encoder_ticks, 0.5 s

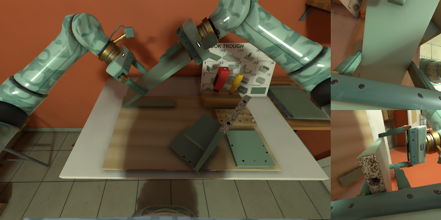R joints 90 30 -66 89 -93 80 32, 527 -7 342, 1 77 -64, -1 64 77, 35. L joints 75 34 -51 95 -115 101 114, 516 78 276, 0 -65 -76, -100 0 0, 100. Torso joints 324. Base. Head 0 50. Camera 149 0 555, 64 0 -77, 0 -100 0
3073,2392,1302,3060,993,2961,2412,35,2901,2430,1471,3124,736,3198,3341,100,324,0,0,2048,2050,2617

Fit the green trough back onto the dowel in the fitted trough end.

3060,2376,1294,3062,982,2939,2427,0,2902,2425,1476,3127,741,3194,3347,90,324,0,0,2048,2050,2617
